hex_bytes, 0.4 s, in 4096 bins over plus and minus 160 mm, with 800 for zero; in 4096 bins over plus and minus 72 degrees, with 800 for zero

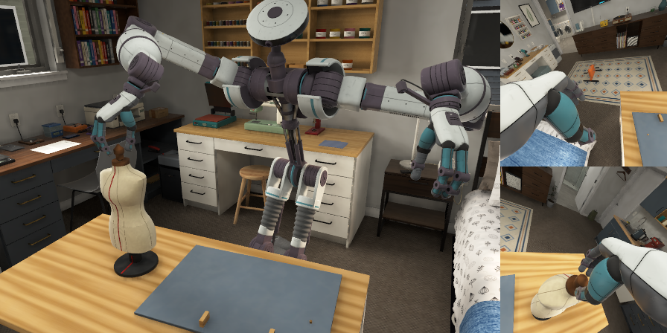R -413 323 1048, -1 100 1, -88 0 -48, 37, tips 21 29 153, 34 87 155, 9 87 154. L 403 323 752, -23 97 -3, -11 1 99, 76, tips 21 -10 154, 30 -106 155, 6 -106 155. Camera 754, -1 35 94, 100 2 0

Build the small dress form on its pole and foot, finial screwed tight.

8117F48067FF7FD3E4B038008008008008008008008008008027FF8008008008005C1800800800800800800800800800
